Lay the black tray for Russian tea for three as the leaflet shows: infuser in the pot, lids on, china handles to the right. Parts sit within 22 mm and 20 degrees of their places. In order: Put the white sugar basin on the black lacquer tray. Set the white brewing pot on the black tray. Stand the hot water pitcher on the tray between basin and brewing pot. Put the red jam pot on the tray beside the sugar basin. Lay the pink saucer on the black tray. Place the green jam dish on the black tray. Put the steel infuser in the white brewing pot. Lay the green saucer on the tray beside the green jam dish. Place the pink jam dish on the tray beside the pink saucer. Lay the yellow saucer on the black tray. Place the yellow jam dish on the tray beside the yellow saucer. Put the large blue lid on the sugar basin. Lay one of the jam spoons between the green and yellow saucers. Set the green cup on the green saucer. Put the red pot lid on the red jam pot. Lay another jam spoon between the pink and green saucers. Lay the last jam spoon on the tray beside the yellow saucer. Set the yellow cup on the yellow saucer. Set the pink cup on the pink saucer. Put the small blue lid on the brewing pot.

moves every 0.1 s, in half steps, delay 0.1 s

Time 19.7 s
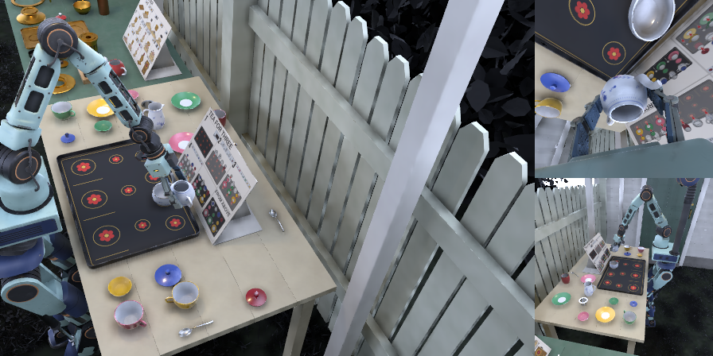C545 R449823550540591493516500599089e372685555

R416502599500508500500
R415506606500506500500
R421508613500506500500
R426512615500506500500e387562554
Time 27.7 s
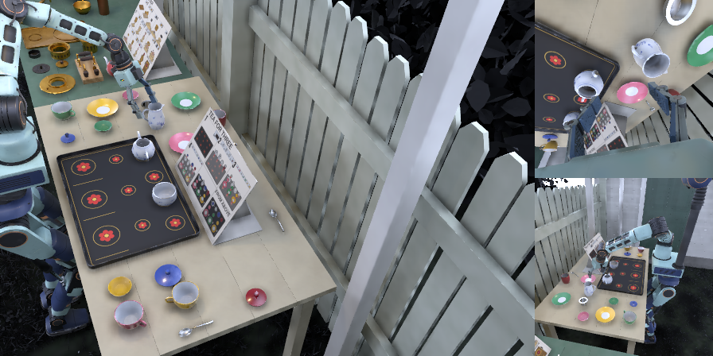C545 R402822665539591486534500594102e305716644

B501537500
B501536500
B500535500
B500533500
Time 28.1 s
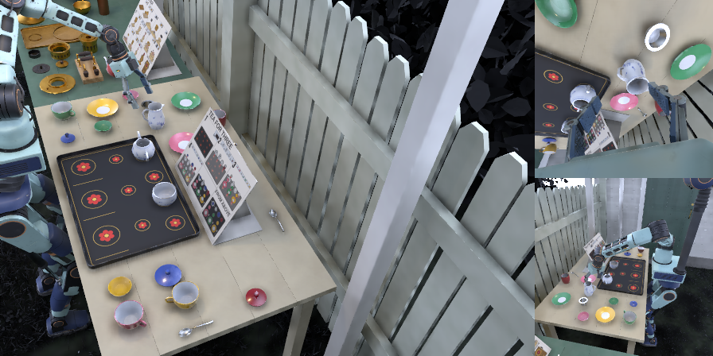C545 R397822677539591486534500594102e300716655

R500498500 B500531500
B500529500
B500526500
B500523500
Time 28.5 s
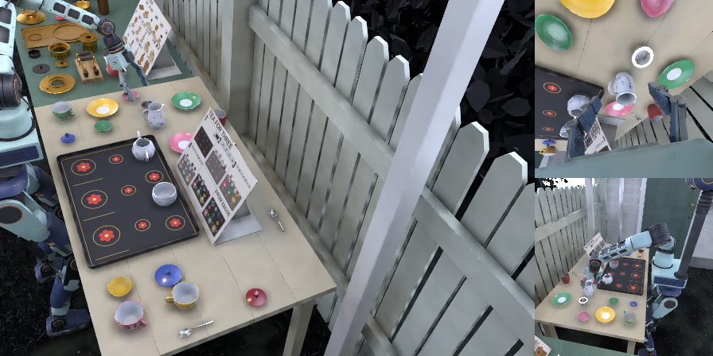C545 R390822691539591486534500594102e292716669

B500521500
B500518500
B500515500
B500512500
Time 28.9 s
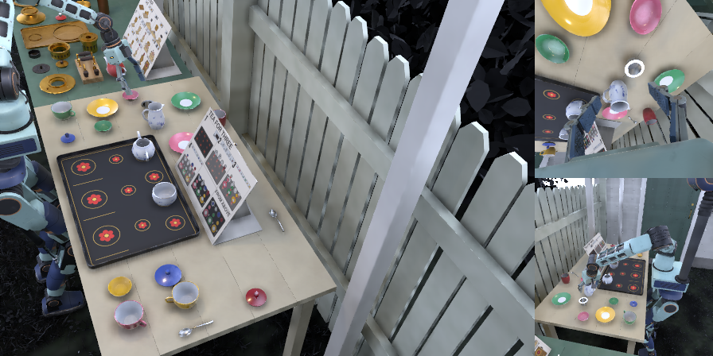C545 R386822698539591486534500594102e290716675

B500509500
B500505500
hold
hold
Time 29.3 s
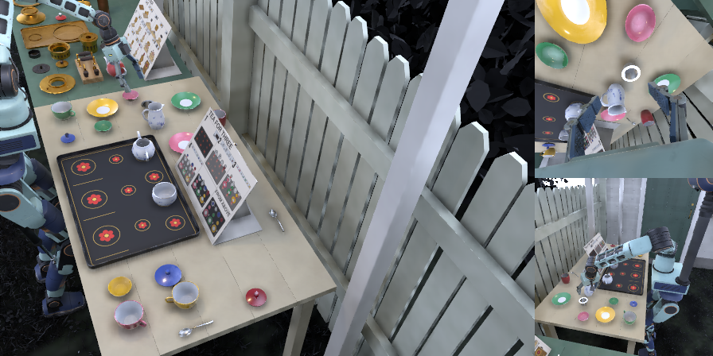C545 R385822702539591486534500594102e288716679

hold
hold
R508500493501500503500
R519500485502500505500
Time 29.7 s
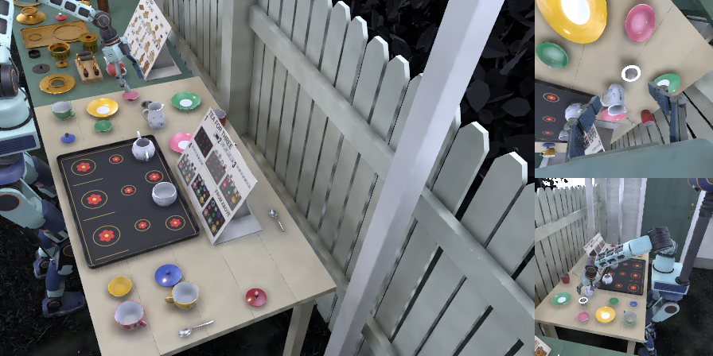C545 R385822702539591486534500594102e288716679

R535500473505502513500
R549502459508504524482
R566502446512504535500
R577502437517504539500
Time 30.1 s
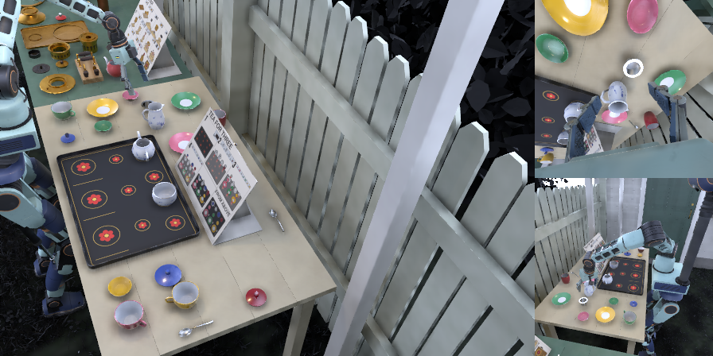C545 R392822696529595488535501594100e301711677

R573508442516504537500
R559514453513504528500e611512469
R537514469507502517500
R522508482505500509500
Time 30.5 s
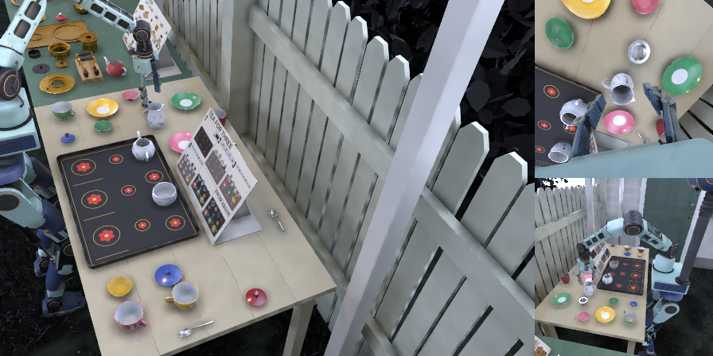C545 R406824684504600498538501593084e330709669

R509504491
hold
hold
hold
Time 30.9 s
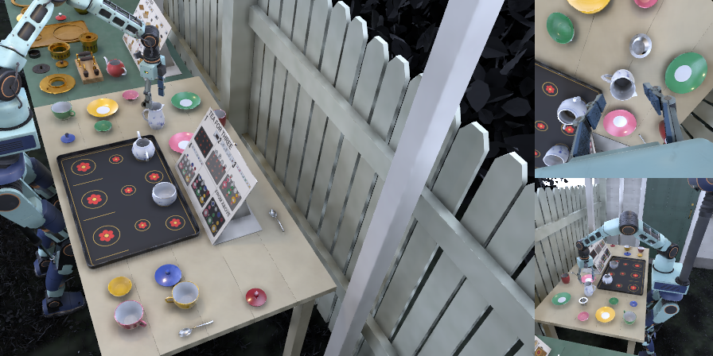C545 R409826681500600500538500593084e336710667

R498508499
R496518498500502500485
R496532498
R498542499
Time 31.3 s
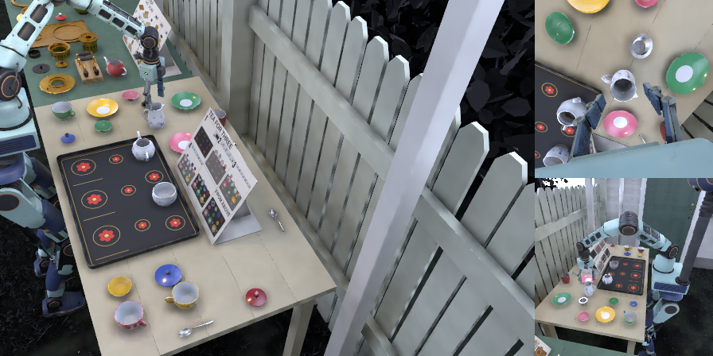C545 R409828681500600500539500592080e336712668

R498542499498500499500
R501534498
R500524500500500500500
R500514500
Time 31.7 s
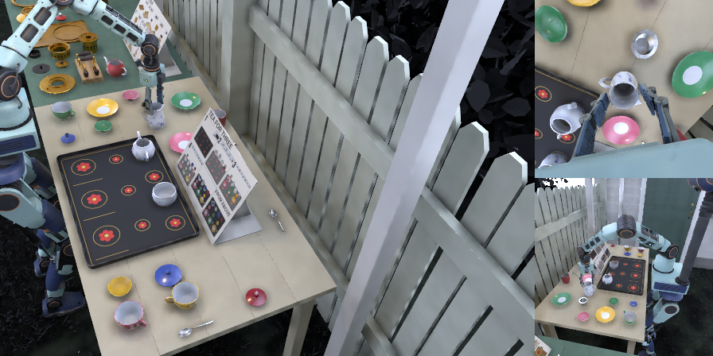C545 R408836681500600499539501592069e338716670

R499506502
hold
hold
R500500500500500500483
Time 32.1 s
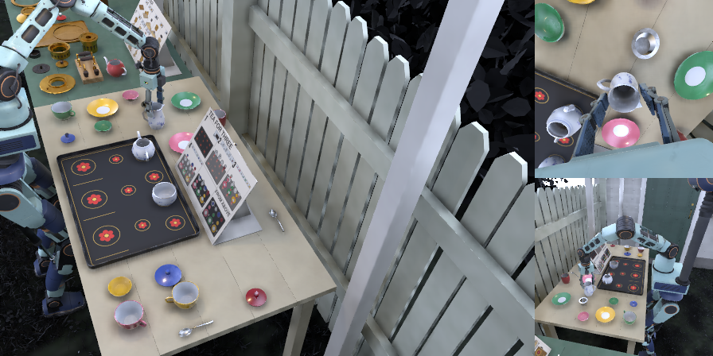C545 R408838681500600499539501592069e338716670

hold
hold
hold
hold
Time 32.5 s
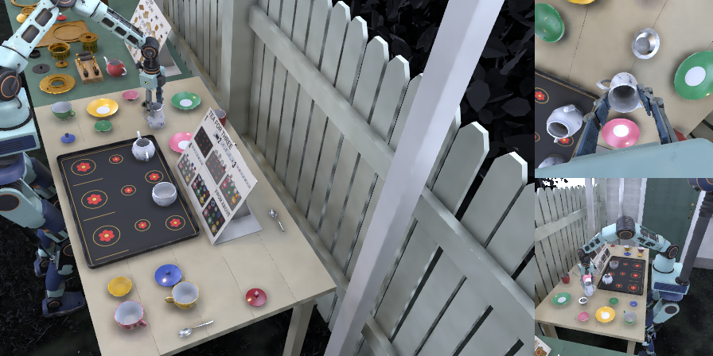C545 R408838681500600499539501592058e338716670

hold
R500490500500500500490
R501476498
R501454498500494500500
R501432494500486500500
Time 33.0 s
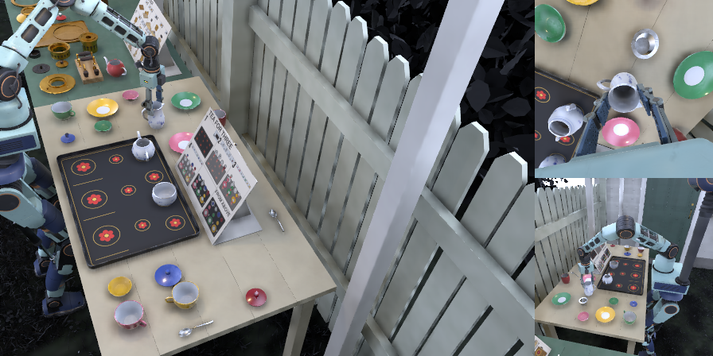C545 R408834681500600499538501592057e337713668

R502414481500476500500e481450475
R504402464500468500500e481444466
R506412443499462502500e491440454
R510430420499458502500e500444445
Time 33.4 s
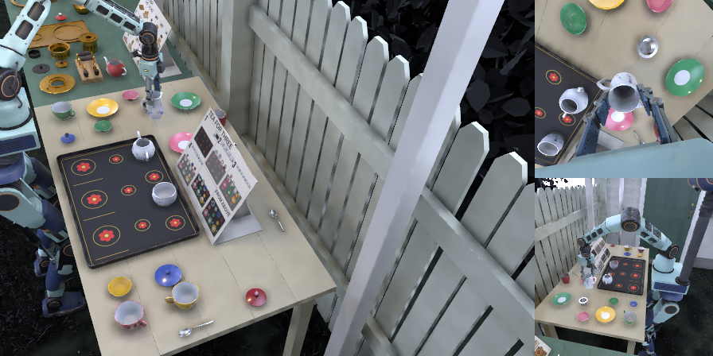C545 R409818677500600500523500597057e334704664

R515452396500452500500
R515470383498446499500
R516484375498442499500
R516494375497442501500
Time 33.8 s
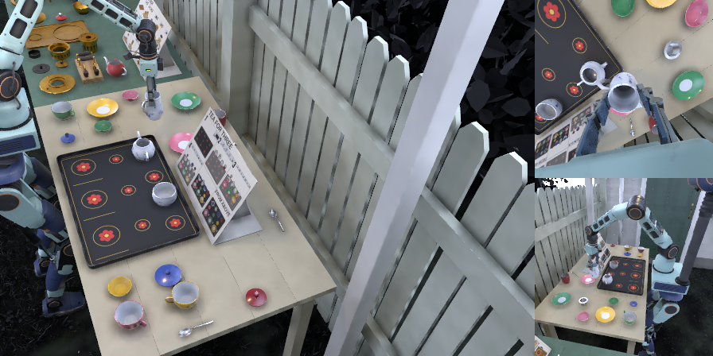C545 R411807656501600500487500599057e335692650

R515498374497442501500
R516498372498442499500e530482439
R515500374500444500500e529486441
R513502382500448500500e531492442
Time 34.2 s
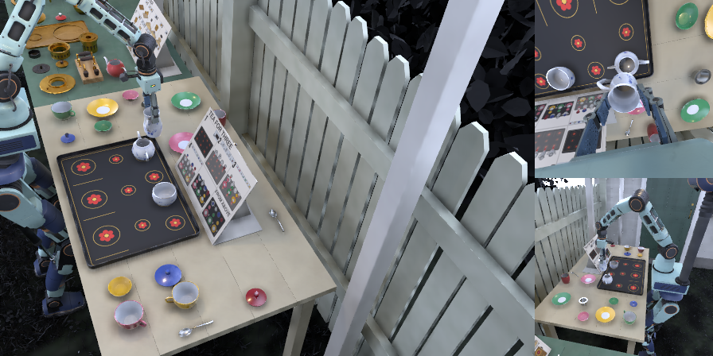C545 R415806625501600500442501581057e344686632

R511514399498456499500
R511526423498464499500
R507548450498468499500
R503566470498470499500
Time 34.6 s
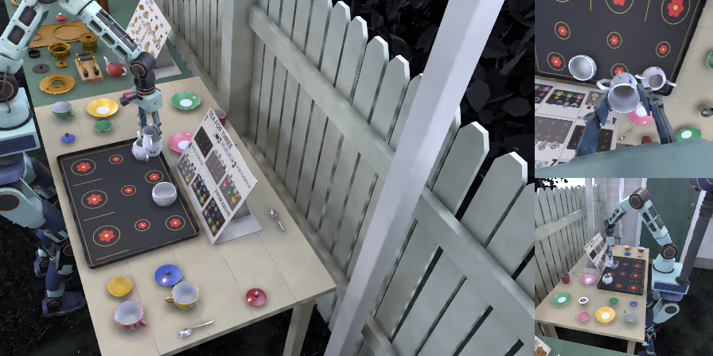C545 R417810607501600500421500561057e349687624

R500574487498476499500
R502568496500480500500
R500552500500486500500
R500530500500492500500
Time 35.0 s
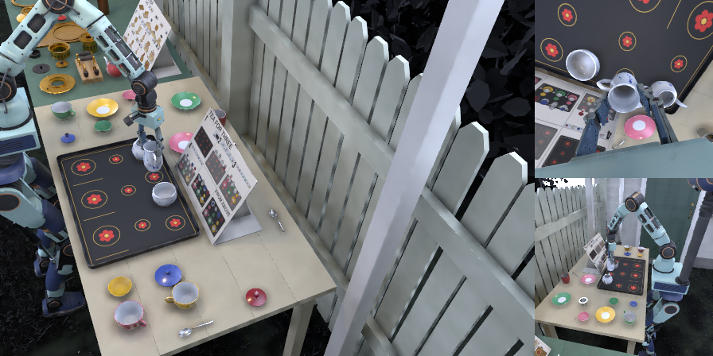C545 R418826603500600500410500544057e359694621

R497512501
hold
hold
R500498500
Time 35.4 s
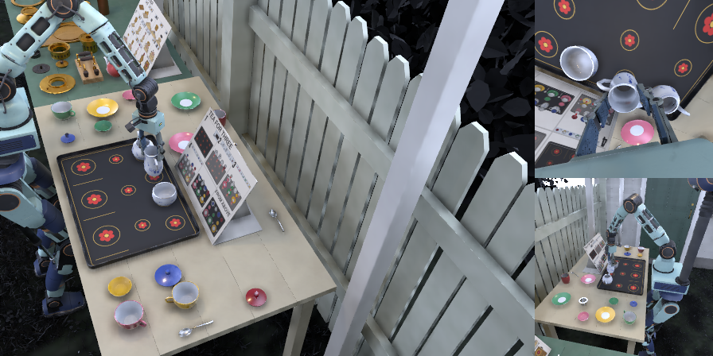C545 R417829603500600500409500542057e360694621

R500500500
R499508502
R498518504
R498528504
R499530502
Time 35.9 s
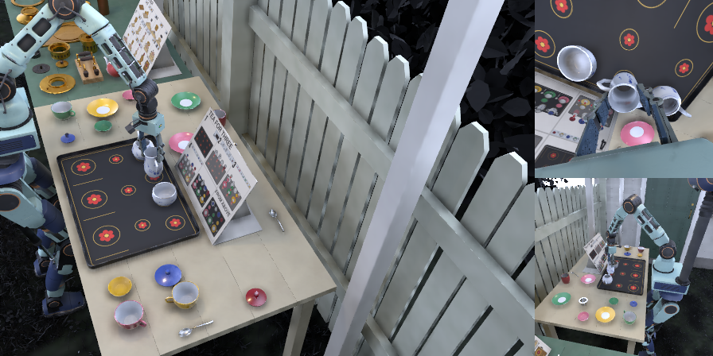C545 R417832603500600500409500542057e361696621

R500522500e512516508
R500516500500498500513e507512508
Re504506502
hold
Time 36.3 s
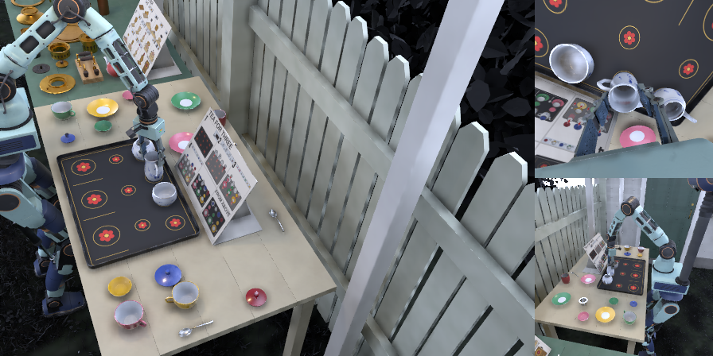C545 R417837604500600500409500541070e364699622

hold
hold
hold
R500490500
R500476500
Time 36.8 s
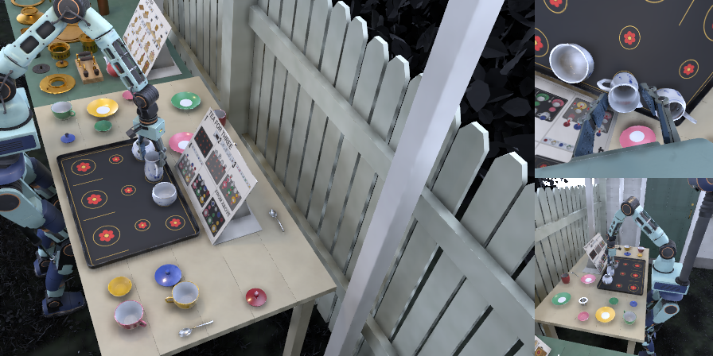C545 R417836603500600500409500541071e364698622

R500462504
R502458514500502500500
R508468537500504500500
R517480562503508499519
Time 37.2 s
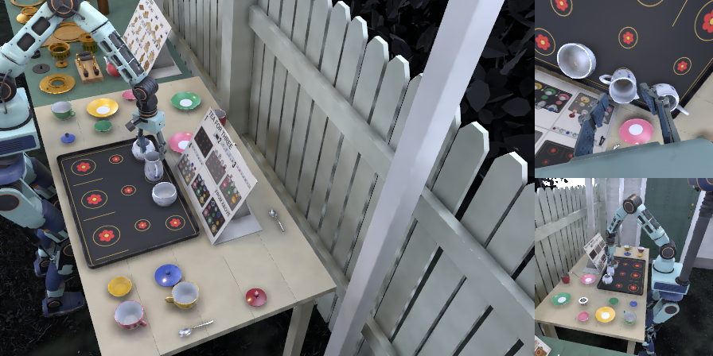C545 R418828606501600500409501542071e360695623

R526488588505512498500
R529490610509516495500
R534492623512522495500
R539492626512524493500e494520548
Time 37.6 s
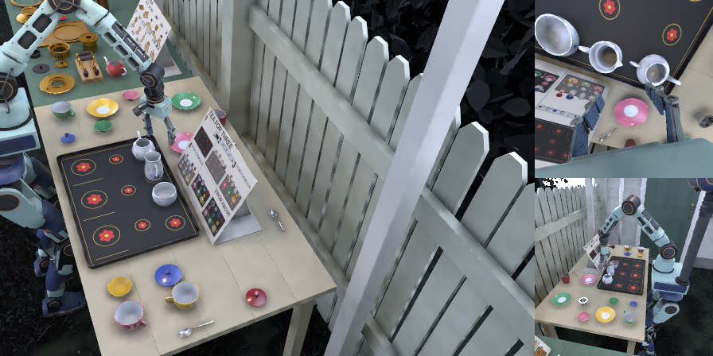C545 R424826629504600505415500553090e357696632

R548494626512526493500
R555498620513528491500
R570502612514528489500
R584504601512528488500
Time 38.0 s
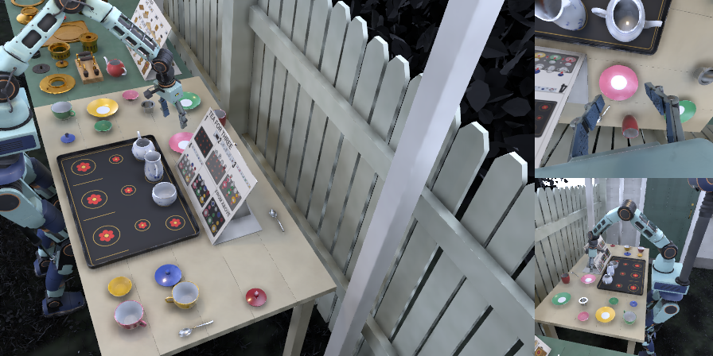C545 R437825655512599512428500569090e358704642

R596510591512526488500
R600518582511526487500e536580535
R603524577511524487500e537594534
R600528573508522488500e539600521
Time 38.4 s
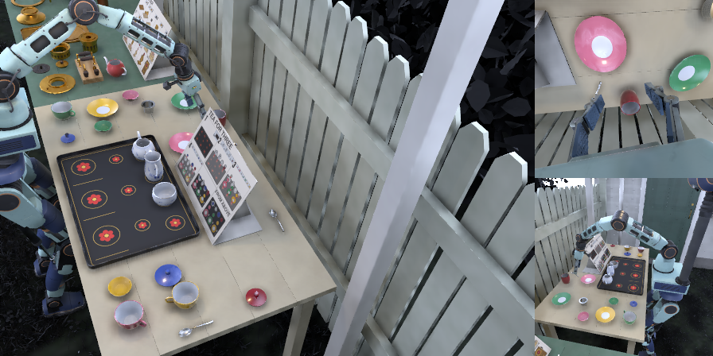C545 R455828672520597515441500581090e363716648

R587526560507518490500e538596509
R568522547506512492500
R544516533503508493500
R526510519503504495500
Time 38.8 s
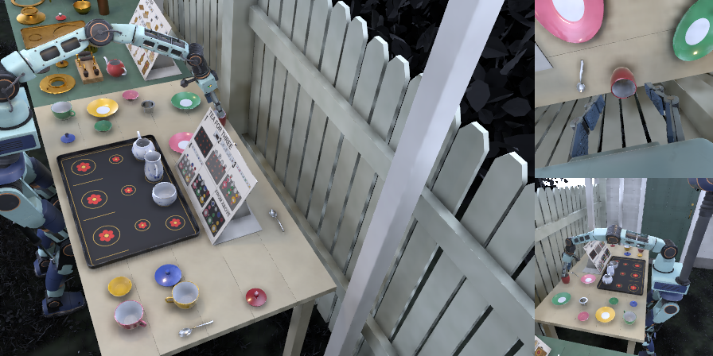C545 R472833685527595516452499588090e372741651

R514504509
hold
hold
hold
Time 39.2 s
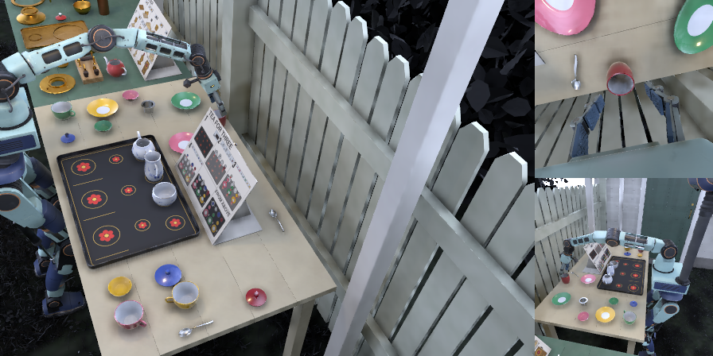C545 R473834687528594516452499588090e373743651

hold
hold
R503508499
R504520495499500497488
R503540495
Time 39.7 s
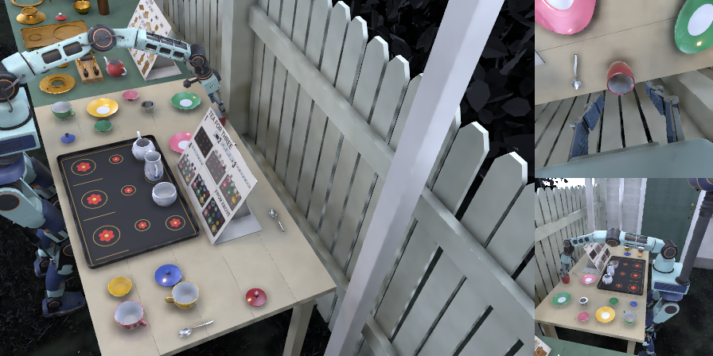C545 R474835686529594516452500588090e373744651

R501552498
R500554500
R500542500
R500528500
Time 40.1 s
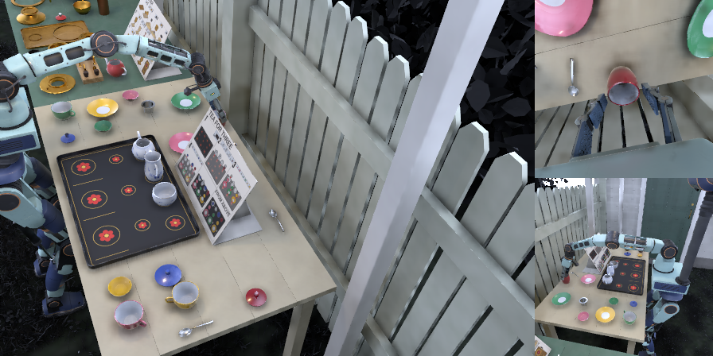C545 R474845686530594516452500588078e374750650

R500518500
hold
hold
hold
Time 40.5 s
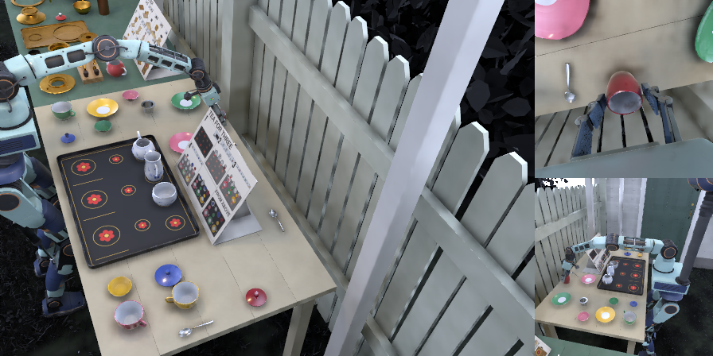C545 R474849686530594516452500588078e375752650

R500500500500500500483
hold
hold
hold
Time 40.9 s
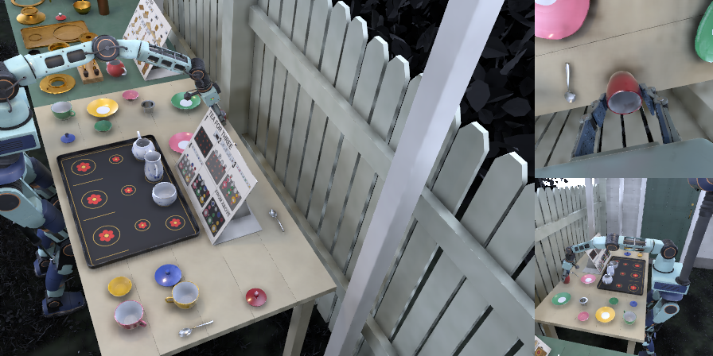C545 R474849686530594516452500588067e375752650

hold
hold
R500502500500500500490
hold
hold
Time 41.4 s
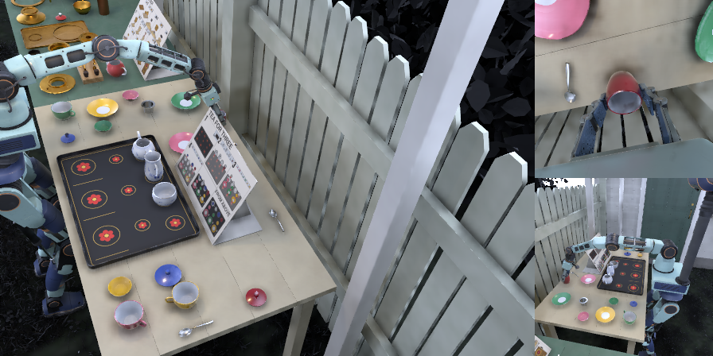C545 R474849686530594516452500588066e375752650

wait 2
R500492500
R500478500
R498450499500502500500
R492430494498504499500
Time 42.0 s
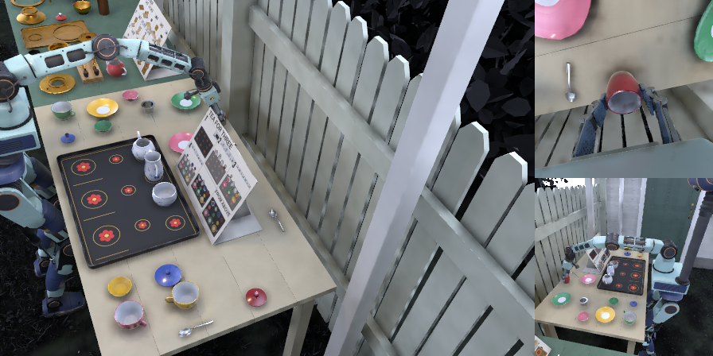C545 R474846686530594516452500588066e374748650

R477412482498506499500
R460404472500506500500
R440408455499508502500e441380511
R421424437499510502500e433382505
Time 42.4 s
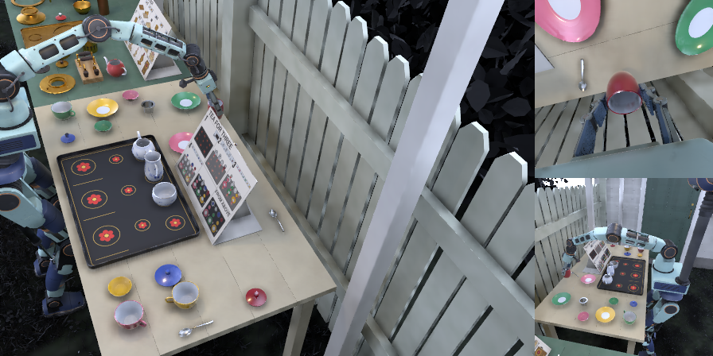C545 R468827681532594515456500590066e365724653

R414442425499510502500
R416456412499512502500
R421470402498512504500
R429478394496512503500
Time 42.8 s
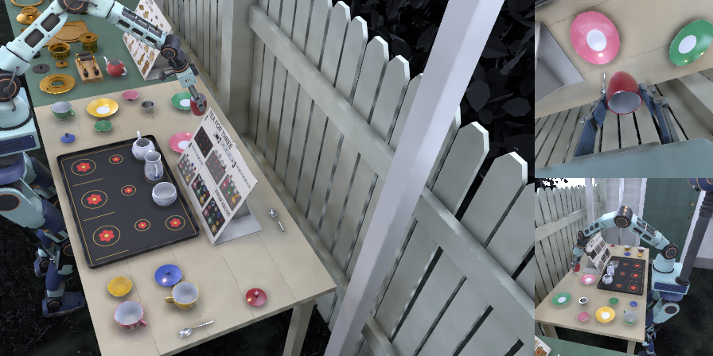C545 R452816667533593513462500593066e354706650

R437486387496514503500
R442492381499514502500
R452496379499514502500e486458446
R458498375499514502500e491468449
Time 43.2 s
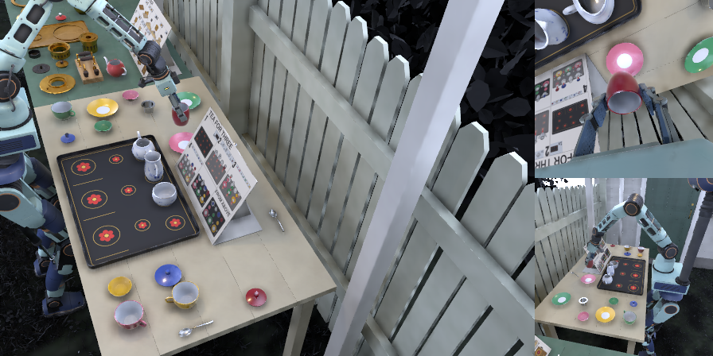C545 R438813644534594510471501596066e346691639

R467500375499514502500
R474500370499514502500
R483500370499514502500
R491504369499514502500
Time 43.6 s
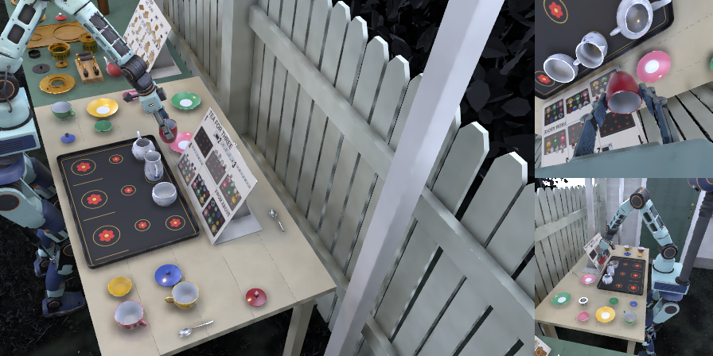C545 R430812617534594506481500598066e345685626

R500508371497514501500
R509514371498512499500e535514450
R521520375500512500500
R531528377500512500500
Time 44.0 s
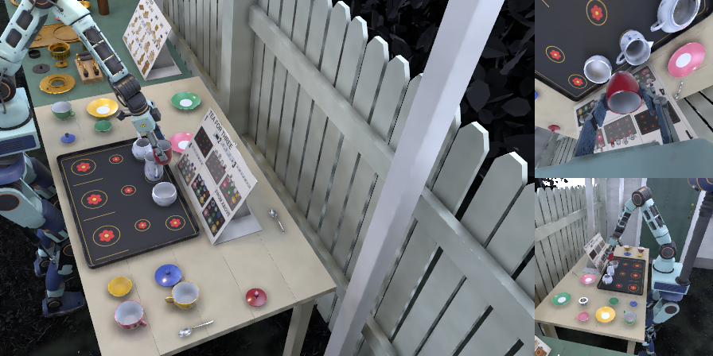C545 R430815585534594502492500600066e354687611

R539538383498512499500
R545546393498512499500
R546558400498510499500
R541564415499508497500e558568450
